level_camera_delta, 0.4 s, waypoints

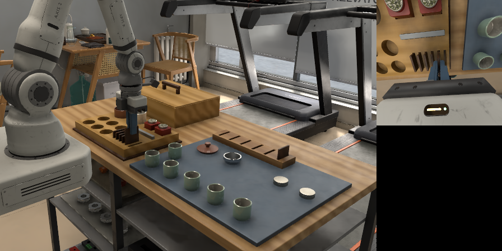R -173 473 1204, 0 100 0, 66 0 -75, 5. Base. Camera 554, 1 35 94, 100 -2 0

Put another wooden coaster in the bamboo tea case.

R500510500500500500495
